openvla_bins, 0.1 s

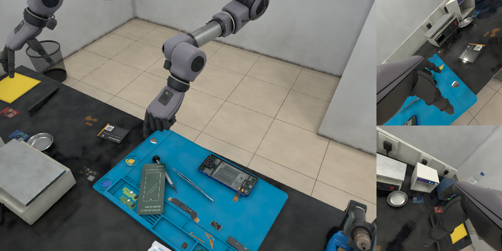R -471 -174 889, -1 71 71, -90 31 -32, 96, tips 15 -12 123, 26 105 124, 5 106 125, -16 106 122, -40 102 103. L -81 5 888, 0 72 70, 72 -49 50, 59, tips 16 3 126, 25 -98 127, 5 -44 74, -11 -40 65, -27 -38 59. Base. Camera 694, 0 -71 -70

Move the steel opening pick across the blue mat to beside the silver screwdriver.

128 128 128 128 128 128 255 128 128 128 128 128 128 128 128 128 128 128 128 128 128 128 130 127 126 128 128 128 186 128 128 128 128 128 128 128 128 128 128 128 128 128 128 128 128 128 128
